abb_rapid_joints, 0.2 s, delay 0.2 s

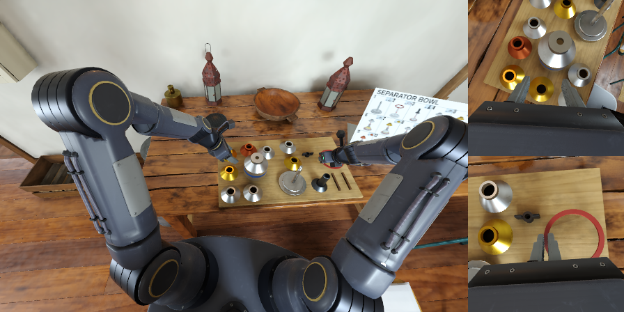R joints 14 45 -13 92 38 14 106, 589 -349 62, 49 11 -86, 23 -97 0, 7. L joints -18 32 -14 111 31 25 96, 484 71 162, 25 -45 -86, -88 -48 0, 60. Torso joints 514. Base. Camera 47 8 754, 59 7 -81, 12 -99 0
T_ROB_R: MoveAbsJ [14.4,44.9,-12.6,91.9,38.1,14.5,106.1], vmax, fine, tool0;
T_ROB_R: g_MoveTo 6.8;
T_ROB_L: MoveAbsJ [-17.8,32.3,-13.5,110.8,31.2,25.0,96.5], vmax, fine, tool0;
T_ROB_L: g_MoveTo 59.6;
Set_torso [514.5];
Set_base [0.0,0.0,0.0];

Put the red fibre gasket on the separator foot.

T_ROB_R: MoveAbsJ [1.9,31.7,-18.7,105.6,34.8,16.1,109.7], vmax, fine, tool0;
T_ROB_R: g_MoveTo 0.0;
Set_base [0.0,-0.1,0.0];
